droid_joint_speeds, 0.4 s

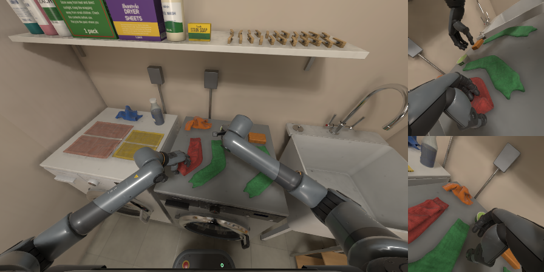R joints 31 36 -43 108 19 -79 54, 599 -109 958, 0 1 -100, 100 2 0, 37, tips 16 20 123, 26 74 125, 6 74 125, -15 74 121. L joints 8 46 -37 122 37 -53 5, 489 110 882, 6 -7 -100, -70 71 -9, 43, tips 17 -17 124, 26 -77 125, 6 -77 125, -15 -77 121. Torso joints 721. Base. Head 0 46. Camera 131 0 1477, 70 0 -72, 0 -100 0

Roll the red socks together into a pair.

[0.00, 0.00, 0.00, 0.00, 0.00, 0.00, 0.00, 0.61, 0.000, 0.000, 0.000, 0.000, 0.000, 0.000, 0.000, 0.000, 0.000, 0.000, 0.000, 0.000, -0.01, -0.01, -0.02, -0.03, -0.01, 0.03, -0.01, 0.55, 0.000, 0.000, 0.000, 0.000, 0.000, 0.000, 0.000, 0.000, 0.000, 0.000, 0.000, 0.000, 0.000, 0.000, 0.000, 0.000, 0.00, 0.00]
